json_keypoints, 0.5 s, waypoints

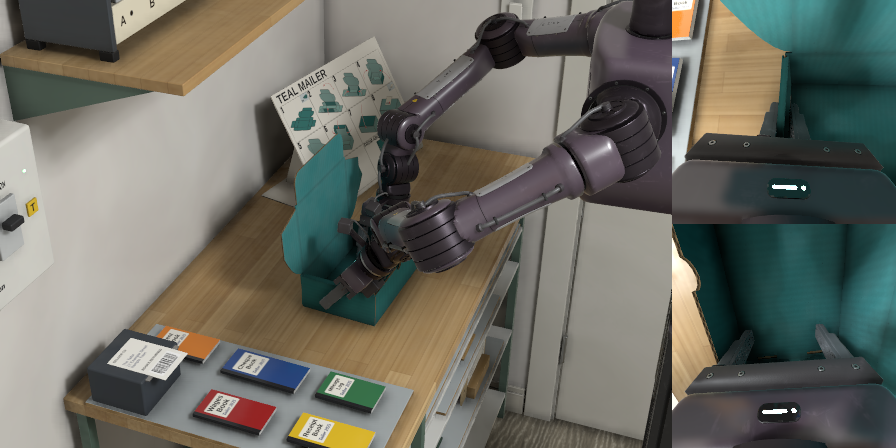R 516 -77 20, 9 16 -98, 99 -14 7, 90. L 569 107 34, 65 3 -76, -13 -98 -15, 16. Base. Camera 47 1624 1199, 27 -81 -53, -95 -31 -1
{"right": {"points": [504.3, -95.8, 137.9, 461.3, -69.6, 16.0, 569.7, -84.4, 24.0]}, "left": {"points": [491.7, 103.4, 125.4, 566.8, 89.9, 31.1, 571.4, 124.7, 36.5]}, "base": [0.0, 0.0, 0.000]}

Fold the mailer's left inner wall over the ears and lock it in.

{"right": {"points": [482.5, -95.3, 130.3, 457.2, -69.9, 3.1, 563.7, -87.6, 26.4]}, "left": {"points": [491.2, 100.3, 123.0, 568.0, 94.5, 29.8, 571.3, 123.5, 35.4]}}
